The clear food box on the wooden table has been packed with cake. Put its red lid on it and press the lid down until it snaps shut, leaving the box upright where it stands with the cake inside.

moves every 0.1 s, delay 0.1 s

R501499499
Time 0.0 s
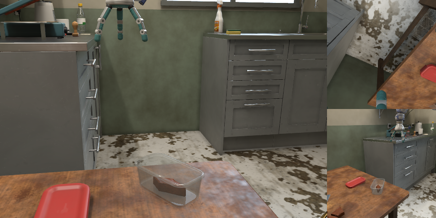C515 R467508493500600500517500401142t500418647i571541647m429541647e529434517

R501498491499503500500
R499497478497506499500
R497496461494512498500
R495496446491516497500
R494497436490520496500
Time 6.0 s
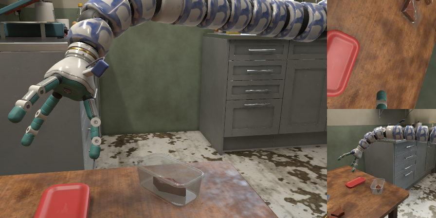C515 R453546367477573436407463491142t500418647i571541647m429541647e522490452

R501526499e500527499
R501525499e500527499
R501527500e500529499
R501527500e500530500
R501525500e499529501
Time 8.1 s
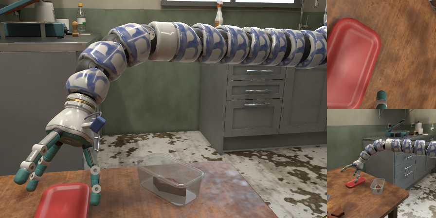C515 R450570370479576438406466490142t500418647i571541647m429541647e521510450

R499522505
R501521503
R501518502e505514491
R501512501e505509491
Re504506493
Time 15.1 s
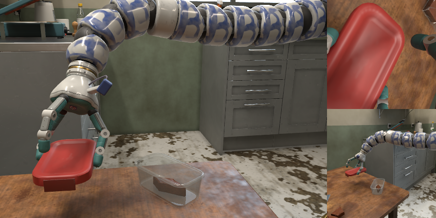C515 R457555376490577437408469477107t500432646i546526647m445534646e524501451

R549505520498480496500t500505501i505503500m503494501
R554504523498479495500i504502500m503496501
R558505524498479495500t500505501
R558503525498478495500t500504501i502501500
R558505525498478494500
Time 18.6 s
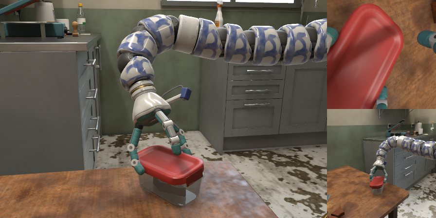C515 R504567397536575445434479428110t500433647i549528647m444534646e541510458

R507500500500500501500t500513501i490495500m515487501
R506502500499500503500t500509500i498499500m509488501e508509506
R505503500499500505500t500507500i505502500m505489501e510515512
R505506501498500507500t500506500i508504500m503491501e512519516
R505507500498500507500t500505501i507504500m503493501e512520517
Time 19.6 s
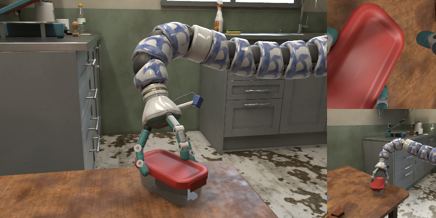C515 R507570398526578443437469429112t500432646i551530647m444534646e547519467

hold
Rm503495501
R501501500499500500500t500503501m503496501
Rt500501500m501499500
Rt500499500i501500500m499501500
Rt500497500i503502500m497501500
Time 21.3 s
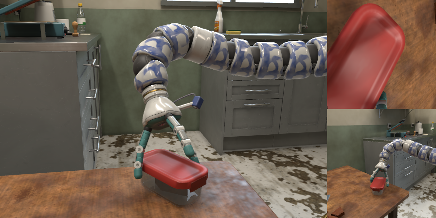C515 R507570397526577442437469429142t500418647i571541647m429541647e547519467

R500478499503508501500e499498512
R499485498505514500500e504503515
R498493497506519500500e508506515
R498496496506522500500e508507514
R498498496507523501500e508507512
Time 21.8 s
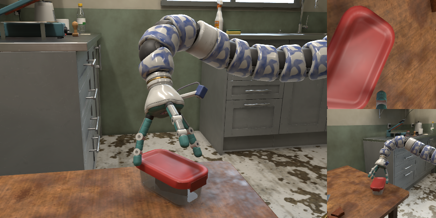C515 R506564397515581444425473440142t500418647i571541647m429541646e549520473

R498499496507523501500e508506509
R497499496507523501500e507505505
R497499496506523500500e506504501
R498499496506522500500e505503497
R498499496506521500500e505503494
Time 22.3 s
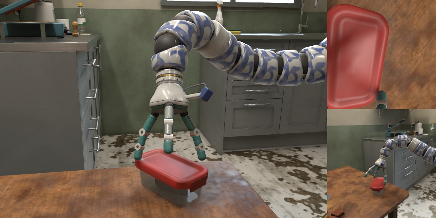C515 R504564396497587451409477465142t500418647i571541647m429541646e552521475

R498500497506519501500e503503491
R499501496505517501500e503506491
R499505498504512501500e501509492
R499510499502507500500e501511495
R500512498e500514497
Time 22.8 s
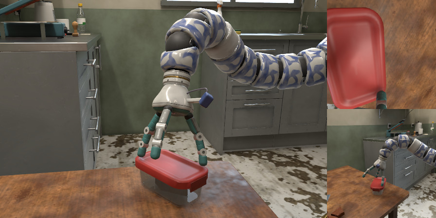C515 R503566395486590458404478484142t500418647i571541647m429541646e553524471

R500512500
R500511499
hold
R500509499m499496501
Rt500501500
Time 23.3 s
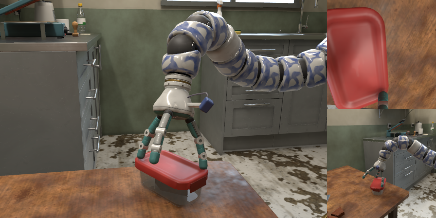C515 R503567395485591460404478485142t500417646i571541647m430544646e553525470

Rm499495501
Rm498494501
R500504499m498493501
R500496499t500501501
R501484500m498492501
R504468502
R509455505m500499500
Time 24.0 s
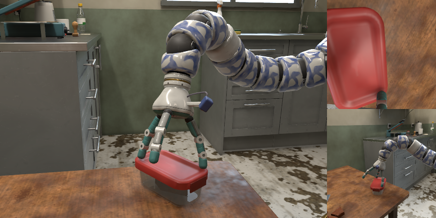C515 R503566395486591460404478485142t500418647i571541647m428539647e553525470

R514451509m501503500
R517454510
R517457510m501503500
R515464509
R513469508
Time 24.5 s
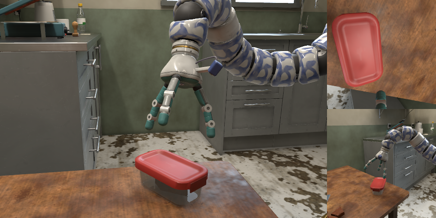C515 R508546399486590459404478485142t500418647i571541647m429540647e550513476

R509477505
hold
R503495501
hold
hold
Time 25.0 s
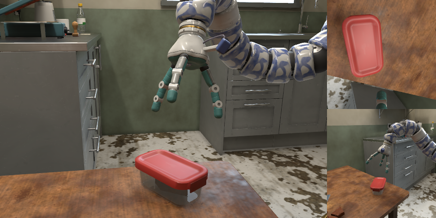C515 R511539400486590458404478485142t500418647i571541647m429541647e549510478

hold
hold
hold
hold
R502499499
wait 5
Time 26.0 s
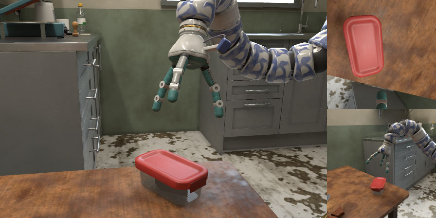C515 R511539400486590459404478485142t500418647i571541647m429541647e549510478

hold
hold
hold
hold
hold
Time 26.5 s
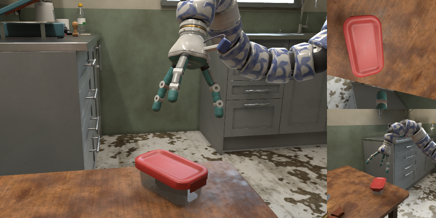C515 R511539400486590459404478485142t500418647i571541647m429541647e549510478

done
